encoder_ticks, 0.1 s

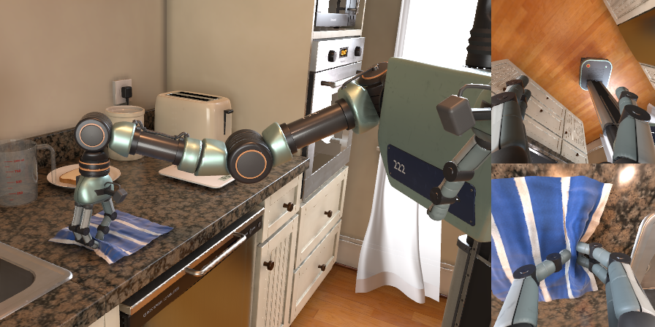R joints 57 9 48 7 -103 -52, 673 -313 925, 4 4 -100, 69 72 5, 6, tips 0 -12 142, 12 12 144, -12 12 144. L joints 19 142 129 -37 77 -66, 314 327 1220, 0 0 -100, 0 -100 0, 126, tips 0 75 145, 12 -74 147, -12 -74 147. Torso joints 706. Camera 639 617 1404, -28 -91 -32, -96 28 5
2694,2148,2594,2132,878,1457,6,0,-12,142,12,12,144,-12,12,144,2259,3662,3521,1628,2922,1293,126,0,75,145,12,-74,147,-12,-74,147,706

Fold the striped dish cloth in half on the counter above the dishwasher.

2689,2150,2598,2138,878,1457,3,0,-10,142,12,10,144,-12,10,144,2259,3664,3521,1629,2922,1292,126,0,75,145,12,-74,147,-12,-74,147,706
